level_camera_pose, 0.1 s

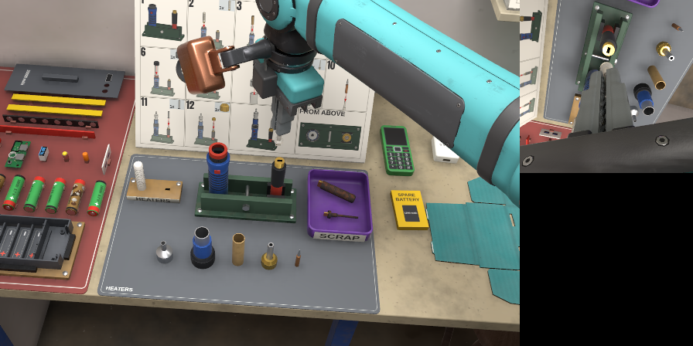R 62 616 605, -1 100 -1, 45 0 -89, 3. Camera 814, 4 77 64, 100 -5 0
R516654401499600499545500411003

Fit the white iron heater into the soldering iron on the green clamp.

R517657401500600500545500411000
